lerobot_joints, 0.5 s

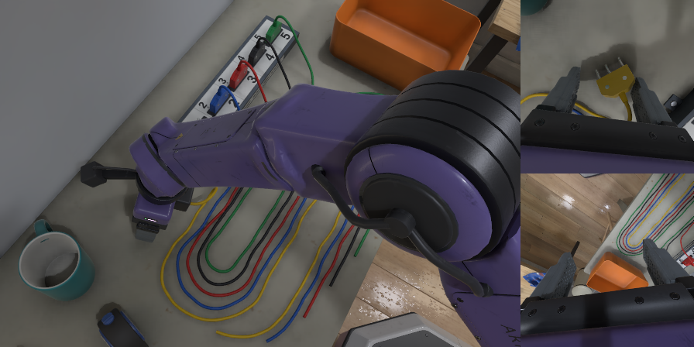R joints 144 4 65 81 114 104 -151, 421 52 359, 0 0 -100, 0 100 0, 94. L joints 129 25 -26 87 7 -31 -140, 473 579 26, 9 20 -98, 92 -39 0, 72. Torso joints 741. Camera 203 542 701, 40 -20 -89, -25 -96 10
{"right_j1.pos": 144.3, "right_j2.pos": 3.8, "right_j3.pos": 65.0, "right_j4.pos": 80.9, "right_j5.pos": 113.7, "right_j6.pos": 104.2, "right_j7.pos": -150.5, "right_grip.pos": 100, "left_j1.pos": 128.7, "left_j2.pos": 25.4, "left_j3.pos": -26.5, "left_j4.pos": 87.1, "left_j5.pos": 7.2, "left_j6.pos": -31.2, "left_j7.pos": -139.6, "left_grip.pos": 76, "t1.pos": 741.2}

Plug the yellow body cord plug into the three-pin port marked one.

{"right_j1.pos": 144.3, "right_j2.pos": 3.7, "right_j3.pos": 65.1, "right_j4.pos": 80.9, "right_j5.pos": 113.8, "right_j6.pos": 104.2, "right_j7.pos": -150.5, "right_grip.pos": 100, "left_j1.pos": 104.0, "left_j2.pos": -14.6, "left_j3.pos": -47.8, "left_j4.pos": 92.2, "left_j5.pos": 19.3, "left_j6.pos": -22.2, "left_j7.pos": -97.9, "left_grip.pos": 76, "t1.pos": 741.2}
